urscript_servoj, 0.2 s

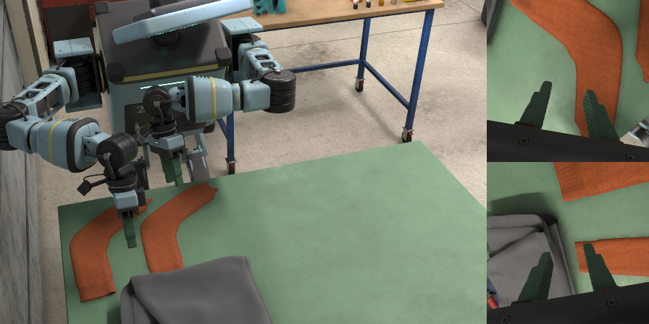R joints 129 36 -92 89 80 -81 -36, 639 -202 125, 35 -2 -94, -94 0 -35, 40. L joints 129 2 -87 102 78 -99 27, 453 -60 126, 36 7 -93, -88 -30 -36, 41. Torso joints 350. Base. Camera 1702 -267 1091, -77 24 -59, 30 95 0
servoj([2.2571, 0.6307, -1.6099, 1.5516, 1.3917, -1.4200, -0.6329]) # right
rq_move(163) # right
servoj([2.2481, 0.0350, -1.5221, 1.7792, 1.3652, -1.7226, 0.4651]) # left
rq_move(160) # left
set_torso([0.350])
set_base([0.000, 0.000, 0.0000])

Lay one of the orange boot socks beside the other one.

servoj([2.2568, 0.6337, -1.6121, 1.5251, 1.4102, -1.4453, -0.6712]) # right
servoj([2.2287, 0.0248, -1.5014, 1.7652, 1.3705, -1.7228, 0.5774]) # left
set_base([0.000, 0.000, -0.0004])
